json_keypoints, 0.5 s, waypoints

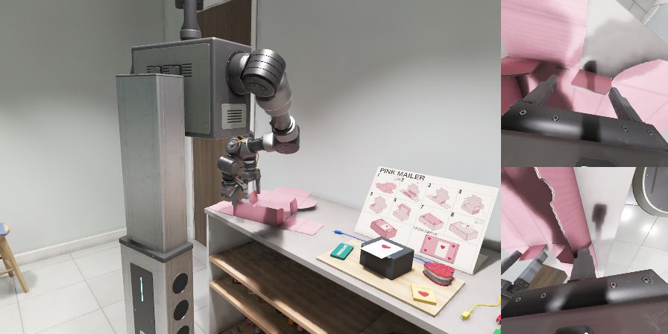R 391 84 72, 38 13 -92, -92 -1 -38, 0. L 566 103 66, 2 -14 -99, 100 1 2, 97. Base. Camera -691 -746 542, 80 55 -22, 57 -82 2
{"right": {"points": [345.6, 68.4, 182.0, 400.2, 84.2, 75.8, 381.7, 84.1, 68.2]}, "left": {"points": [564.3, 119.4, 185.3, 624.6, 103.7, 67.4, 508.1, 102.0, 65.5]}, "base": [0.0, 0.0, 0.000]}

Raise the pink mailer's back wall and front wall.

{"right": {"points": [357.4, 72.7, 182.9, 413.4, 83.9, 76.9, 395.0, 83.8, 69.0]}, "left": {"points": [536.9, 117.7, 200.9, 592.7, 101.5, 82.2, 482.0, 100.7, 81.9]}, "base": [-0.1, 0.0, 0.000]}
